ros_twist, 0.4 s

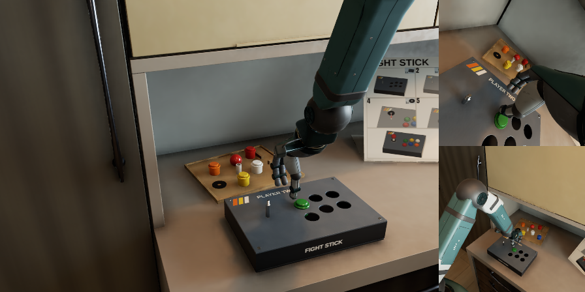R 573 -175 82, 0 0 -100, 94 -35 0, 42, tips 15 19 125, 24 75 125, 7 76 126. Camera 78 362 519, 73 -53 -42, -60 -80 -4

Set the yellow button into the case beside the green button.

twist: {linear: {x: 0.223, y: -0.028, z: -0.032}, angular: {x: -0.01, y: 0.01, z: 0.08}}
gripper: {position: 0.042}
thumb: {thumb_x: 0.000, thumb_y: 0.000, thumb_z: 0.000}
index: {index_x: 0.000, index_y: 0.000, index_z: 0.000}
middle: {middle_x: 0.000, middle_y: 0.000, middle_z: 0.000}
